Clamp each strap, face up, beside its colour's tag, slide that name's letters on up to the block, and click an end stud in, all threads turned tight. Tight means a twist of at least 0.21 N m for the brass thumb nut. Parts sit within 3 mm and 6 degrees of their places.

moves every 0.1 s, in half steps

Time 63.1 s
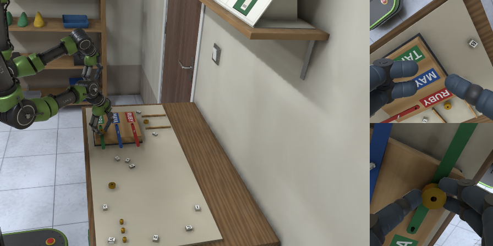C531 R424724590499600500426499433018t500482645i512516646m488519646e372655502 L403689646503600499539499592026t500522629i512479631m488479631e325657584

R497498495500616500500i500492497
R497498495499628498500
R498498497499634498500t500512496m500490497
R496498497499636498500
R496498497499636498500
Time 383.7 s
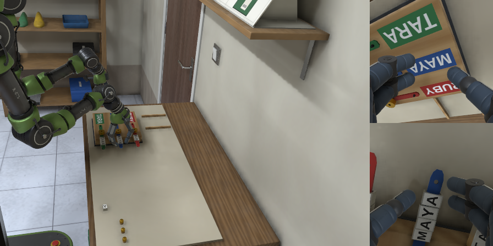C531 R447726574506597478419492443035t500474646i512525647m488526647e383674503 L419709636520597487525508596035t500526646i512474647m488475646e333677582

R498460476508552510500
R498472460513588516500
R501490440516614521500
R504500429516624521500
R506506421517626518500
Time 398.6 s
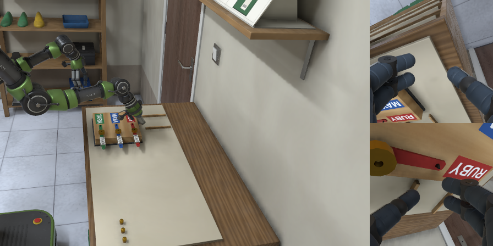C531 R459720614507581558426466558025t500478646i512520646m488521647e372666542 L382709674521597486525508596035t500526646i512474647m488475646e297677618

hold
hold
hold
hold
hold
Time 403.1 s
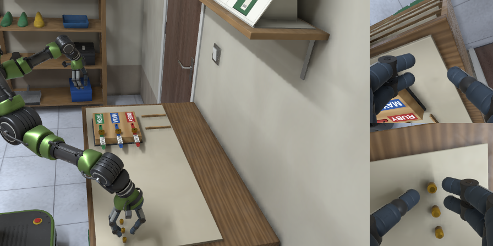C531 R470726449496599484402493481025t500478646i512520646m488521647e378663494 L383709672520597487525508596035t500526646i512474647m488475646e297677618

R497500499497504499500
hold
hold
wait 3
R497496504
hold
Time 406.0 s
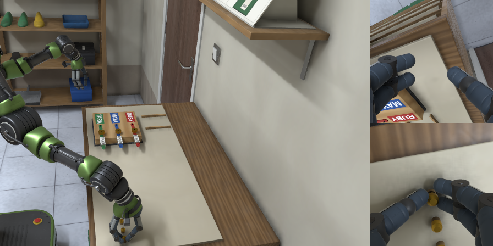C531 R469733449496599483402493482006t500488645i512511646m488513647e378663494 L383709672520597487525508596035t500526646i512474647m488475646e297677618

R498436549500494500500
R496430587500488500500t500503499m500494498
R492442626500484500500
R491458649500482500500
R491476661500480500500
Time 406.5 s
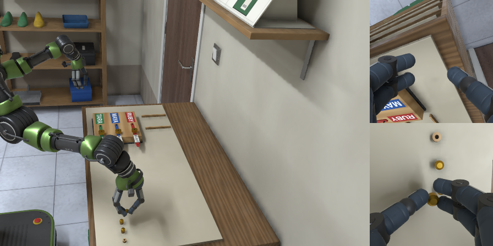C531 R468722471498598483404493472006t500488645i512511645m488513647e372668502 L383709672520597487525508596035t500526646i512474647m488475646e297677618

R492486667500480500500
R493494664500480500500
R492498667501480502500
R491498665503480501500
R492498667503482501500
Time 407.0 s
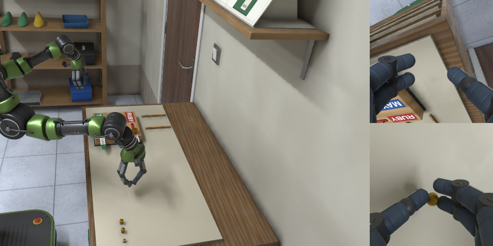C531 R467721506500598482409492458006t500488645i512511645m488513647e366672513 L383709673520597487525508596035t500526646i512474647m488475646e297677618

R491498665502482499500
R491500665500482500500
R493498664500480500500
R493498664502480499500
R494498666502480499500
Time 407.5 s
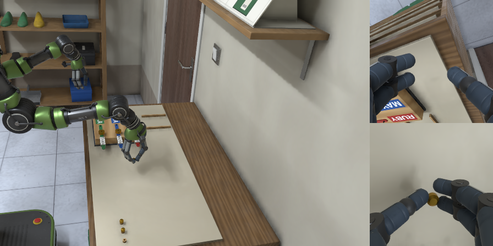C531 R466721541502598482416492446006t500488645i512511645m488513647e366672522 L383709673520597487525508596035t500526646i512474647m488475646e297677618

R493500664502480499500
R493498657503482501500
R492498642503484501500
R493496611502488499500
R494498576500490500500
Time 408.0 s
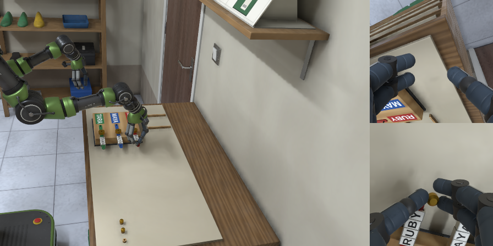C531 R465721572505598483423493437006t500488645i512511645m488513647e370668533 L383709673520597487525508596035t500526646i512474647m488475646e297677618

R497498540
hold
hold
R497498499502500499500
hold
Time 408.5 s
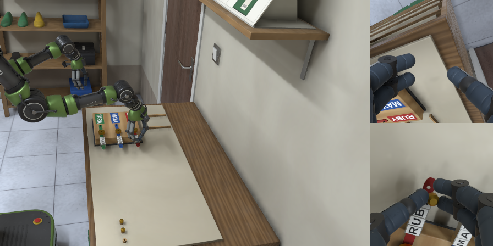C531 R465721575505598483424492435006t500488645i512511645m488513647e372667535 L383709673520597487525508596035t500526646i512474647m488475646e297677618

hold
R504508495
R510516494
R512520493
R506518494
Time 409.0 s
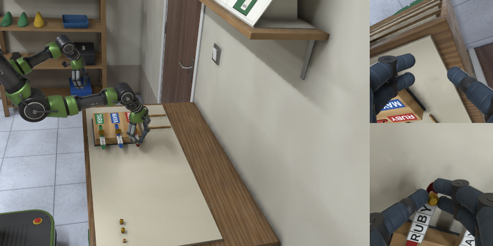C531 R467723575505599483424493435006t500488645i512511645m488513647e372667535 L383709673520597487525508596035t500526646i512474647m488475646e297677618

R501514497
R498512497
hold
Rt500502500m500493497
hold
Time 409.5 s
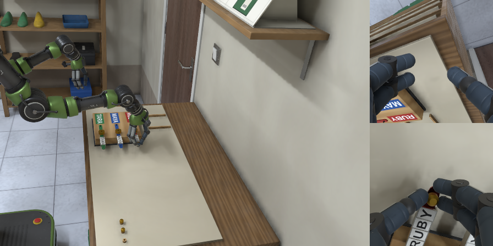C531 R467726574505598483424493435007t500488645i512511645m488512647e373667535 L383709673520597487525508596035t500526646i512474647m488475646e297677618

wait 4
R499500498
hold
hold
R499498498
hold
hold
Rt500502499m500497499
Rt500501500m500499500
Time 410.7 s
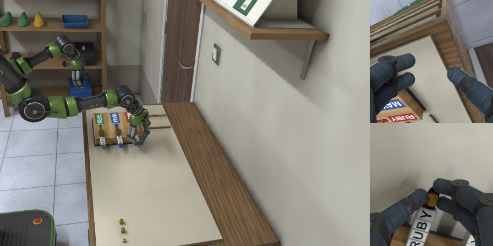C531 R467726574505598483424493435007t500488646i512511645m488512646e373667535 L383709673520597487525508596035t500526646i512474647m488475646e297677618

R499498498t500498500i500502500m500502500
Rt500497500i500503500m500503500
Rt500496500i500505500m500504500
Rt500492500i500508501m500507500
Rm500505500
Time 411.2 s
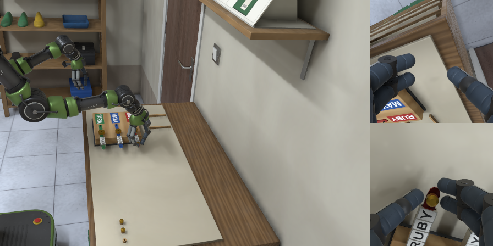C531 R467726574505598483424493435019t500481646i512517646m488518647e373667535 L383709673520597487525508596035t500526646i512474647m488475646e297677618

hold
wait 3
Ri500501500
R496490497503500498500
R495476496507498496500
R491472491522494486500
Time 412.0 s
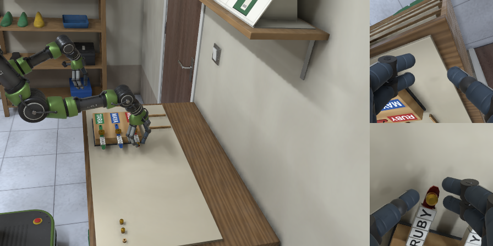C531 R467724574506599485424494435025t500478646i512520646m488520647e372668534 L383709673520597487525508596035t500526646i512474647m488475646e297677618

R483484486542486472500
R476500481556482464500
R475506480559482462500
R480506481554486465500
R484508484548488471500
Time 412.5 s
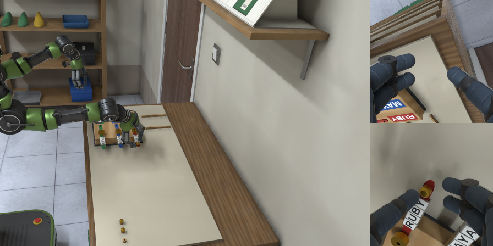C531 R464723572525595517434529431025t500478646i512520646m488520647e354675523 L383709673520597487525508596035t500526646i512474647m488475646e297677618

R489512488537490477500
R493516492526494485500
R495518496516496491500
R496520497
R496524497
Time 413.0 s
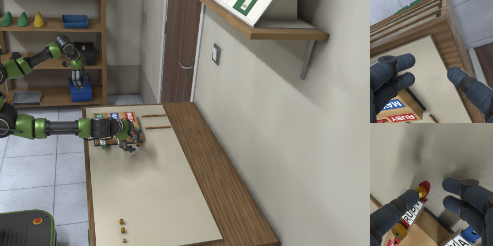C531 R463726571536585539443553437026t500478646i512520646m488520647e349676520 L383709673520597487525508596035t500526646i512474647m488475646e297677618

R496526497t500501499
R496532497
R496536497t500504499
R497534499
Rt500507500
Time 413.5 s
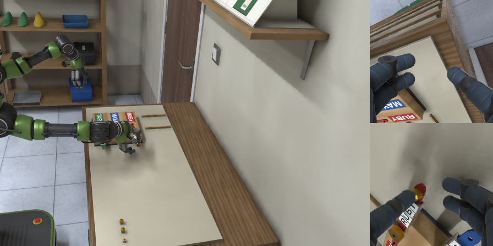C531 R462728570537583541445555438030t500473645i512520646m488520647e349676520 L382709673521597487525508596035t500526646i512474647m488475646e297677618

Rt500509500
Rt500510500
Rt500511500
Rt500512500
R498530501t500513499
R498516501t500513499
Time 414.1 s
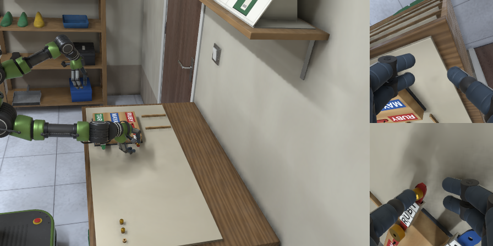C531 R462728570538583541445556438029t500475646i512520646m488520647e349676520 L382709673521597487525508596035t500526646i512474647m488475646e297677618

R499498503493500508500t500513498
R500486504488502511500t500514498
R504478507480504513500
R505476509470508519500
R508478510461512524500
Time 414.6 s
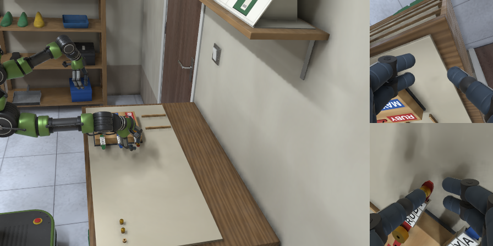C531 R463725572531590530439543434017t500486645i512520646m488520647e351676521 L383709673520597487525508596035t500526646i512474647m488475646e297677618

R511482512450516530500t500502498
R518486515443518534500t500494500
R520492516441518538500t500491501
R519500514444518536500
R514510508459514525500t500495501
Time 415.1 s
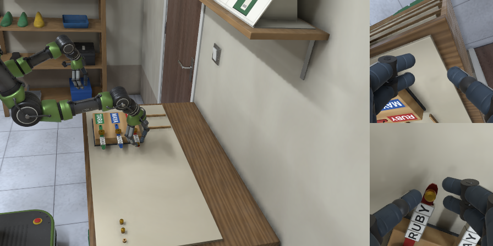C531 R467724574508599490425499433023t500480645i512520646m488520647e368670531 L383709673520597487525508596035t500526646i512474647m488475646e297677618

R505518504
R497516499
hold
hold
hold
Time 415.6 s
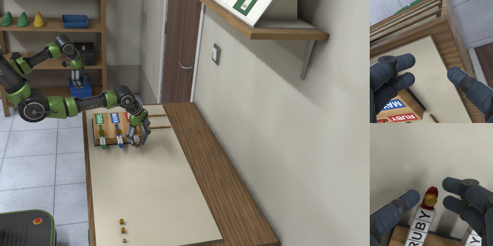C531 R467726574505598483424493435025t500478645i512520646m488520647e372667535 L383709673520597487525508596035t500526646i512474647m488475646e297677618

hold
hold
hold
Rt500504500i500496500m500495500
Rt500510500i500490500
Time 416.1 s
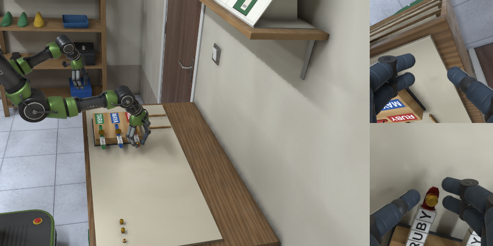C531 R467726574505598483424493435021t500480646i512519646m488518647e372667535 L383709673520597487525508596035t500526646i512474647m488475646e297677618

Rt500505500i500494500m500495500
Rt500505500i500495500m500495500
Rt500504500i500496500m500495500
Rt500504499i500498499m500498499
Rt500505497i500497498m500497498
Rt500504498i500499499m500498498
Rt500505499i500497500m500496499
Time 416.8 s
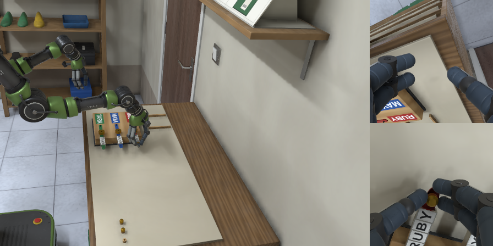C531 R467726574505598483424493435007t500487645i512510645m488513646e372667535 L383709673520597487525508596035t500526646i512474647m488475646e297677618

R499496498t500505499
R499494498
R499494498
R499492498t500505498m500495498
hold
Ri500499499m500494498
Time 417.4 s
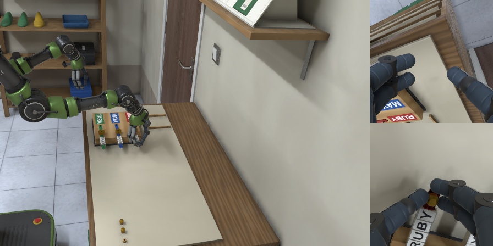C531 R467726574505598483424493435005t500488645i512508646m488513647e372667535 L383709673520597487525508596035t500526646i512474647m488475646e297677618

Rt500505498
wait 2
Rt500503499m500497499
Rt500499500m500500499
Rt500498500i500502500m500501500
Rt500497500i500504500m500503500
Rt500496500i500505500m500504500
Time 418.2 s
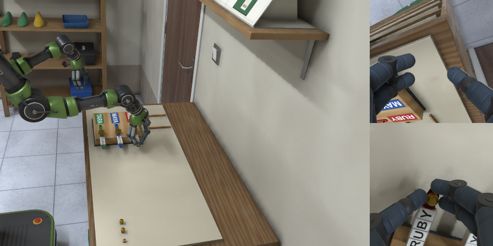C531 R467725574505598483424493435009t500486645i512509645m488515647e373667535 L383709673520597487525508596035t500526646i512474647m488475646e297677618

Rt500492500i500510501m500507500
Ri500509502m500505500
Ri500508502m500503500
hold
R497498499
hold
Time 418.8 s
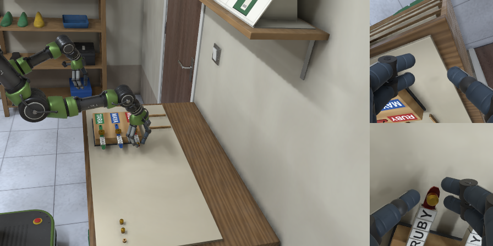C531 R467725574505599483424493435025t500479645i512519647m488521647e373667535 L383709673520597487525508596035t500526646i512474647m488475646e297677618

Ri500501500
R499490494
R498474485500502500500
R499466457500506500500
R497474417500510500500
R497488376500516500500
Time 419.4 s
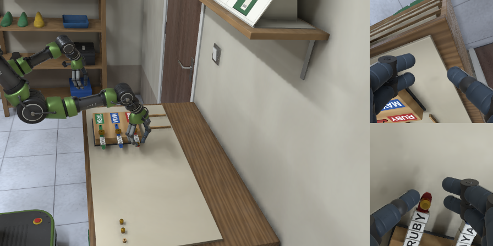C531 R467721568504598483422493437025t500479645i512520647m488521647e371668532 L383709673520597487525508596035t500526646i512474647m488475646e297677618

R498500348500520500500
R498506336500522500500
R499508334500522500500
R499508334500522500500
R499506334498522501500
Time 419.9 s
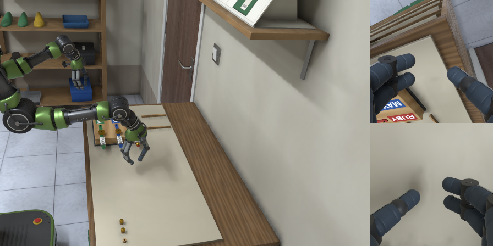C531 R467722538502599484415493448025t500479645i512520647m488521647e365672522 L383709673520597487525508596035t500526646i512474647m488475646e297677618

R498508332498520501500
R498508332498520501500
R498508332499522498500
R498508332499522498500
R497508334497522499500
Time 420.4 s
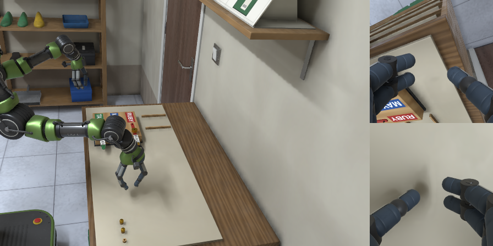C531 R467724499499599484407493464025t500479645i512520647m488521647e365672512 L383709673520597487525508596035t500526646i512474647m488475646e297677618

R497508334498522501500
R497506339498522501500
R499504345500520500500
R497504371499516498500
R497504403499512498500
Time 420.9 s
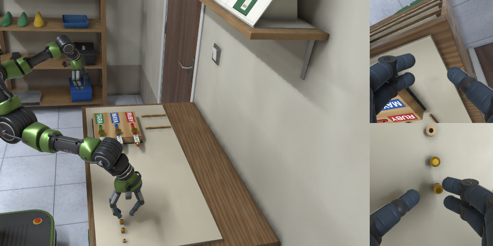C531 R467726466496599484403493478025t500479645i512520647m488521647e371669502 L383709672520597487525508596035t500526646i512474647m488475646e297677618

R496502440497508499500
hold
R499496489
hold
R498498501
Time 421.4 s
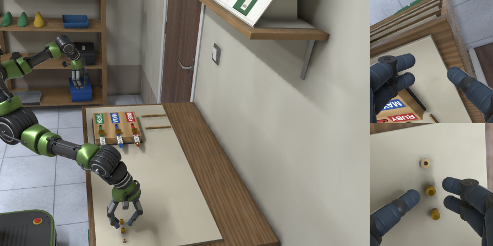C531 R467726458496598483402493482025t500479645i512520647m488521647e373667499 L383709673520597487525508596035t500526646i512474647m488475646e297677618

hold
hold
hold
R497498502
R497498504
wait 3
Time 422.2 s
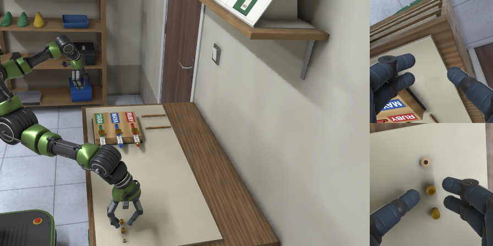C531 R467726458496598483402493482025t500479645i512520647m488521647e372667499 L383709672520597487525508596035t500526646i512474647m488475646e297677618

R497520502
R497540502
R497550502
R498540501
R498524501
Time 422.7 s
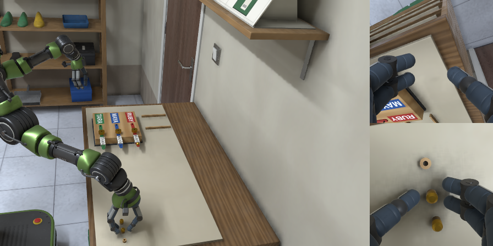C531 R466734458496598483402492482025t500479645i512520647m488521647e373667499 L383709672520597487525508596035t500526646i512474647m488475646e297677618

hold
R496502500
hold
hold
R498498501
Rt500508500i500495500m500494500
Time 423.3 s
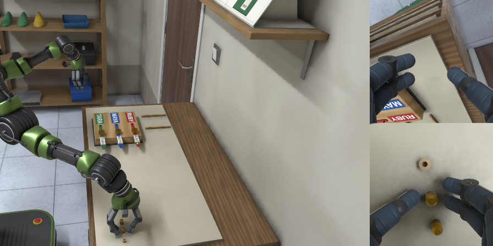C531 R466735458496598483402493482025t500479645i512520647m488521647e373667499 L383709672520597487525508596035t500526646i512474647m488475646e297677618

Rt500510500
Rt500505500i500495500m500494500
Rt500504500i500495500m500494500
Ri500495500m500495500
Ri500499499m500498499
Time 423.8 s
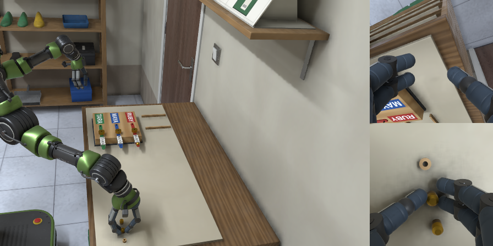C531 R466735458496598483402493482009t500487646i512513647m488513647e373667499 L383709672520597487525508596035t500526646i512474647m488475646e297677618

Rt500504498i500498499m500497498
hold
R497486504t500505498i500498499m500495498
R496466509t500503499
R492446532500496500500
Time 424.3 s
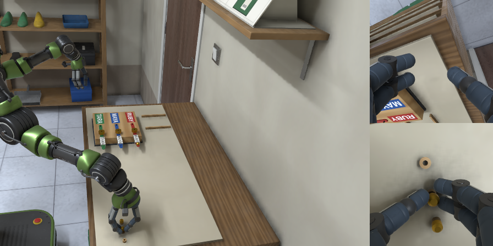C531 R466733459496598483402493482006t500489645i512511645m488514647e372667499 L383709672520597487525508596035t500526646i512474647m488475646e297677618

R487432567500490500500i500499500
R480434605500484500500
R474450638500480500500
R470468656500478500500
R470482663501478502500
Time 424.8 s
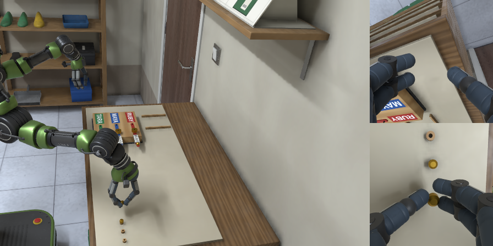C531 R463722480498598482404493471006t500489645i512510645m488513647e364672508 L383709672520597487525508596035t500526646i512474647m488475646e297677618

R468490664501478502500
R470496663501478502500
R468500664500478500500
R470500663502478499500
R468500664502478499500
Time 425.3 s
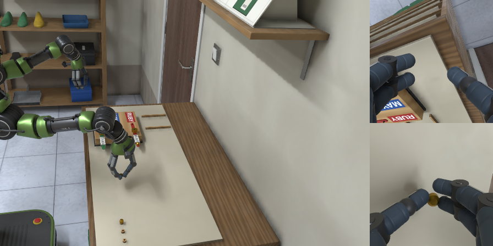C531 R457721515500598482410492456006t500489645i512510645m488513647e355675517 L383709673520597487525508596035t500526646i512474647m488475646e297677618

R470498663502478499500
R470500663501478502500
R470498663503480501500
R472498660503480501500
R472498651502480499500
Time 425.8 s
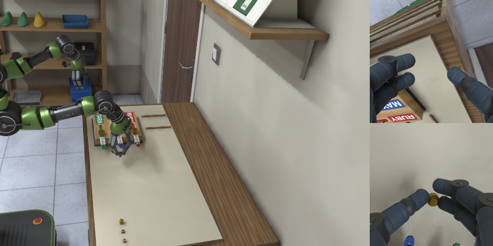C531 R451721550503598482418492443006t500489645i512510645m488513647e353675523 L383709673520597487525508596035t500526646i512474647m488475646e297677618

R474498626500482500500
R480498596502488499500
R487498560502492499500
hold
hold
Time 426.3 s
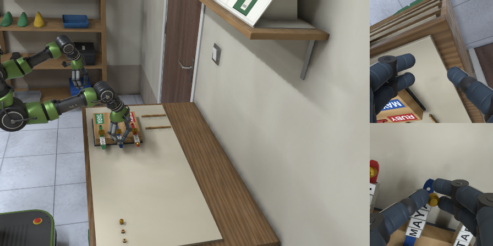C531 R447721570505598483424493436006t500489645i512510645m488513647e355674528 L383709673520597487525508596035t500526646i512474647m488475646e297677618

hold
hold
hold
hold
R498500497
R500500496
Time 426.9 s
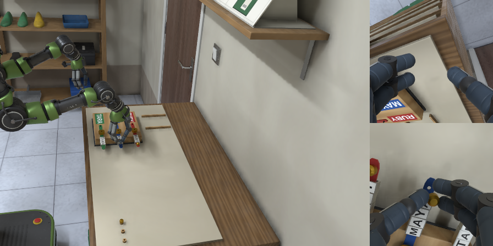C531 R447721570505598483424493435006t500489645i512510645m488513647e355674528 L383709673520597487525508596035t500526646i512474647m488475646e297677618

hold
R499498498
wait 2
R505506497
R509514495
R510518494
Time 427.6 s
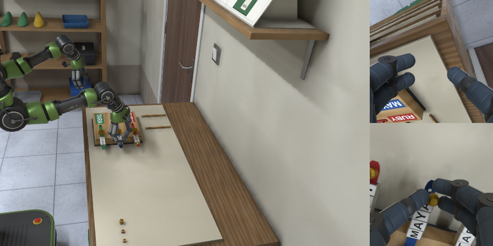C531 R448722570505598483424493435006t500489645i512510645m488513647e356674528 L383709673520597487525508596035t500526646i512474647m488475646e297677618

R505518497
R501514497
R499512498
hold
hold
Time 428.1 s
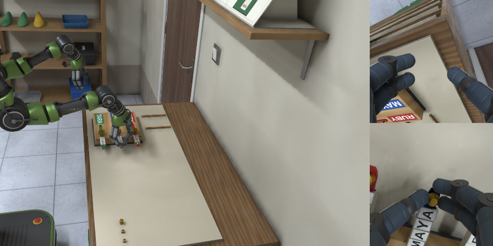C531 R449725569505598483424493435006t500489645i512510645m488513647e356674528 L383709673520597487525508596035t500526646i512474647m488475646e297677618

hold
Rt500502500m500496499
Rt500501500m500499500
Rt500499500i500501500m500501500
Rt500498500i500503500m500502500
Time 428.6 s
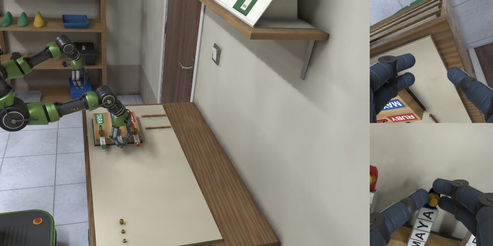C531 R449725569505598483424493435007t500488645i512510645m488514647e356674528 L383709673520597487525508596035t500526646i512474647m488475646e297677618

Rt500496499i500504500m500503499
Rt500495500i500505500m500504500
Rt500493500i500507501m500506500
Rt500494501i500506501m500504500
Rm500502500
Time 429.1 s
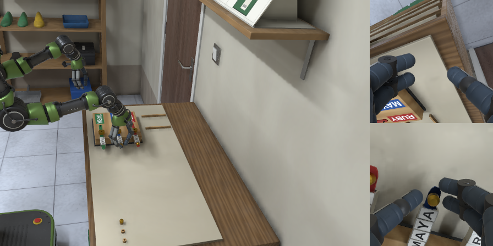C531 R449725569505598483424493435021t500481645i512518646m488520647e356674528 L383709673520597487525508596035t500526646i512474647m488475646e297677618

Ri500503501
Rt500499500
Rt500499500
R497496499
R496484497505498497500
R493472495512496493500
R487478489532490480500
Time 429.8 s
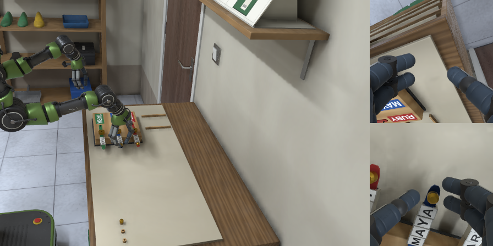C531 R449723569507599486425496435025t500479645i512520647m488521647e355675527 L383709673520597487525508596035t500526646i512474647m488475646e297677618

R477492483550484467500
R475504480559482462500
R476506481557484463500
R481508483551488469500
R485510485543490474500
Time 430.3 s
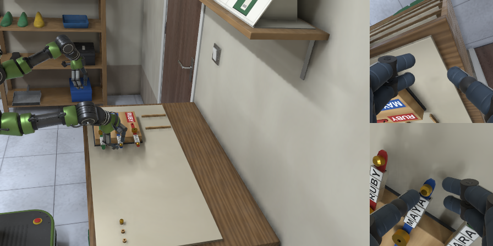C531 R445723567529593524436537433025t500479645i512520647m488521647e335678517 L383709672520597487525508596035t500526646i512474647m488475646e297677618

R490514490531492483500
R494516494521494488500
R496518497
R496522497
R496524497
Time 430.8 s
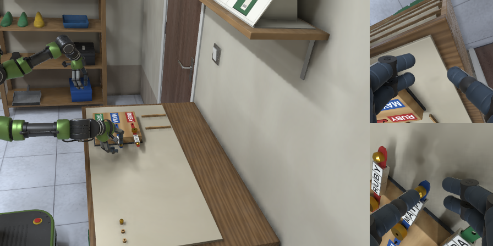C531 R444726566535585539443553437025t500478645i512520647m488521647e330678516 L383709673520597487525508596035t500526646i512474647m488475646e297677618

R496528497
R495534498
R497536499498500501500t500503500
Rt500505500
R498532501t500507500
